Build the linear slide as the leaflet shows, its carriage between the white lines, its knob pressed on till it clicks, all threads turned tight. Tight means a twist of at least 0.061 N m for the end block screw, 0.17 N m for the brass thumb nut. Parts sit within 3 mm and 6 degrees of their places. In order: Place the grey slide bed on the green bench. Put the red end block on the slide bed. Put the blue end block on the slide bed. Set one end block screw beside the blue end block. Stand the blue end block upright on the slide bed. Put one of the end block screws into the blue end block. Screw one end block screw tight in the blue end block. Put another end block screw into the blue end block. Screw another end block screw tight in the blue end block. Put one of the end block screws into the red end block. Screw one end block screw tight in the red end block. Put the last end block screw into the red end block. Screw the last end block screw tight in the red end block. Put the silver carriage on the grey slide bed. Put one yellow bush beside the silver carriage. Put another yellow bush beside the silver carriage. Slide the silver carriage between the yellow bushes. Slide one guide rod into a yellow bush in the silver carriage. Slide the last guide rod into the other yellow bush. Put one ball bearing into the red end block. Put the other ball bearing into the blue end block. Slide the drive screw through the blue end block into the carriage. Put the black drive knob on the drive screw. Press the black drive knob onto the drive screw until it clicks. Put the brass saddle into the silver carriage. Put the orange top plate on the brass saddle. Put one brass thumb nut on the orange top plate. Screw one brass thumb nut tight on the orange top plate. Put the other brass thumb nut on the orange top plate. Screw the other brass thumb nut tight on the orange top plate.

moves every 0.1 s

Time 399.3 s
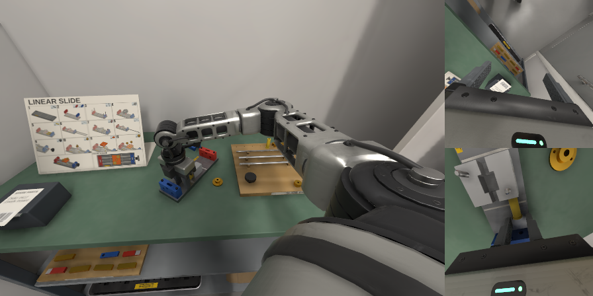C536 R466606340504600507587500450030e535542343 L389538253500600500427500431110e399490182 E457536

hold
hold
hold
R500500500500500501500
R501501500500499501488
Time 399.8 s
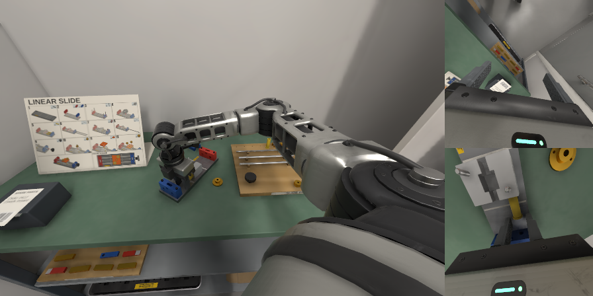C536 R466606340505600508587500450030e534541343 L389538253500600500427500431110e399490182 E457536

hold
R500501500
hold
hold
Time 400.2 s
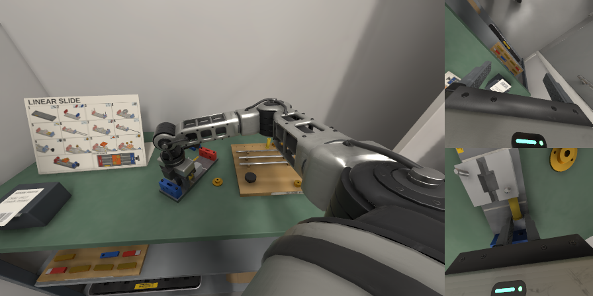C536 R466606340504600508587500451019e535542343 L389538253500600500427500431110e399490182 E457536

hold
hold
hold
R500499500498500501500
R500498500496500503500
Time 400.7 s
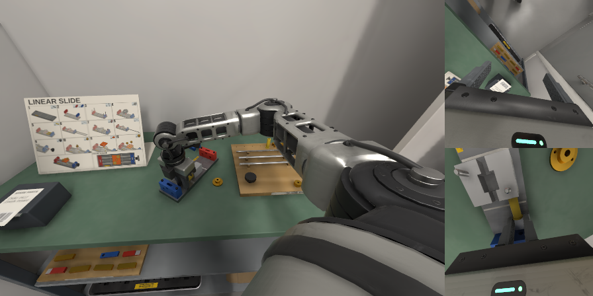C536 R466606340503600506587500451019e535542343 L389538253500600500427500431110e399491182 E457536

R500497501495500503500
R500498501495500503500
R501499501
R502500502
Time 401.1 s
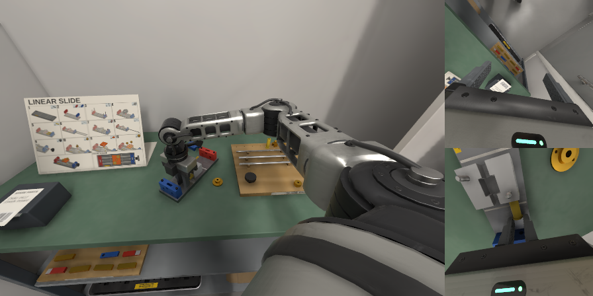C536 R466605340500600501587501451019e538542343 L389538253500600500427500431110e399491182 E457536

R502500503499500500500
R502500504
R502500503
R502500503500500500507
